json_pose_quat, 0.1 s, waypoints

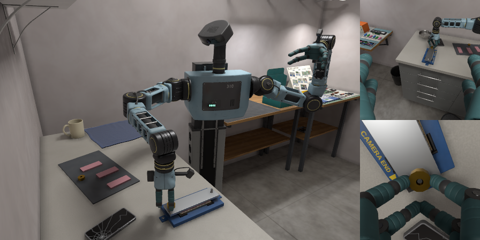R 569 -337 921, -1 0 -100, 99 -12 0, 19, tips 18 -18 130, 19 18 130, -19 5 126, -19 -5 126. L 290 300 1330, 55 -78 -29, -81 -58 4, 112, tips 19 66 131, 19 -66 131, -19 -66 131, -19 66 131. Base. Camera 1184 -394 1440, -92 16 -35, 17 98 -1
{"right": {"position": [0.569, -0.337, 0.921], "rotation": [0.001, -0.748, -0.664, 0.003], "gripper": 0.019, "thumb": [0.018, -0.018, 0.130], "index": [0.019, 0.018, 0.130], "middle": [-0.019, 0.005, 0.126], "ring": [-0.019, -0.005, 0.126]}, "left": {"position": [0.290, 0.300, 1.330], "rotation": [0.285, 0.721, -0.358, 0.521], "gripper": 0.112, "thumb": [0.019, 0.066, 0.131], "index": [0.019, -0.066, 0.131], "middle": [-0.019, -0.066, 0.131], "ring": [-0.019, 0.066, 0.131]}, "base": [0.000, 0.000, 0.000]}

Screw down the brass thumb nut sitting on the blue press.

{"right": {"position": [0.559, -0.332, 0.922], "rotation": [0.002, -0.909, -0.416, 0.003], "gripper": 0.005, "thumb": [0.019, 0.010, 0.116], "index": [0.019, -0.021, 0.105], "middle": [-0.019, -0.021, 0.108], "ring": [-0.019, 0.021, 0.108]}, "left": {"position": [0.291, 0.301, 1.330], "rotation": [0.285, 0.720, -0.358, 0.521]}}
